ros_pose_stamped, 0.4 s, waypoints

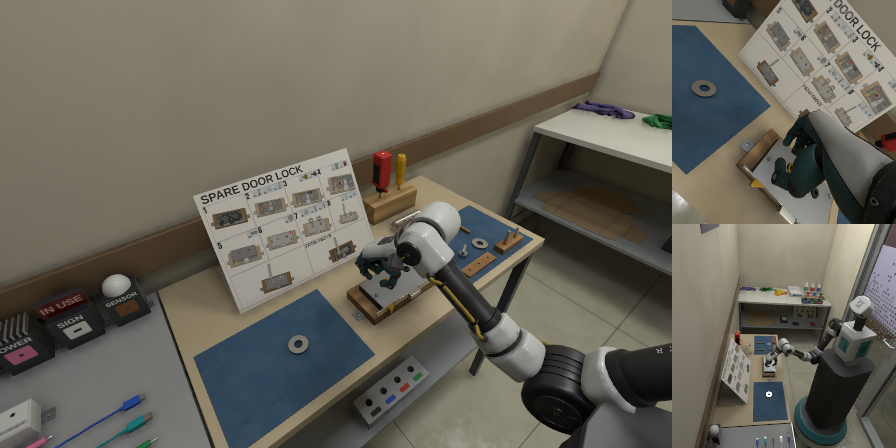R 548 -205 893, -2 3 -100, 100 0 -2, 10, tips 18 29 109, 17 66 112, 6 43 77, -10 40 66, -21 39 60. Base. Camera 288 238 1452, 51 -60 -61, -77 -63 -3
pose: {position: {x: 0.5480, y: -0.2047, z: 0.8930}, orientation: {x: -0.709, y: -0.705, z: 0.000, w: 0.018}}
gripper: {position: 0.0098}
thumb: {thumb_x: 0.0179, thumb_y: 0.0294, thumb_z: 0.1094}
index: {index_x: 0.0173, index_y: 0.0658, index_z: 0.1119}
middle: {middle_x: 0.0059, middle_y: 0.0427, middle_z: 0.0770}
ring: {ring_x: -0.0101, ring_y: 0.0401, ring_z: 0.0661}
little: {little_x: -0.0213, little_y: 0.0387, little_z: 0.0599}
base: {forward: 0.0000, left: 0.0000, turn_left: 0.000}

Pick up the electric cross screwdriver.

pose: {position: {x: 0.5476, y: -0.2049, z: 0.8936}, orientation: {x: -0.709, y: -0.705, z: 0.003, w: 0.019}}
gripper: {position: 0.0960}
thumb: {thumb_x: 0.0149, thumb_y: -0.0111, thumb_z: 0.1238}
index: {index_x: 0.0231, index_y: 0.1051, index_z: 0.1252}
middle: {middle_x: 0.0060, middle_y: 0.1002, middle_z: 0.1255}
ring: {ring_x: -0.0102, ring_y: 0.0404, ring_z: 0.0655}
little: {little_x: -0.0218, little_y: 0.0394, little_z: 0.0591}
base: {forward: 0.0000, left: -0.0002, turn_left: 0.000}
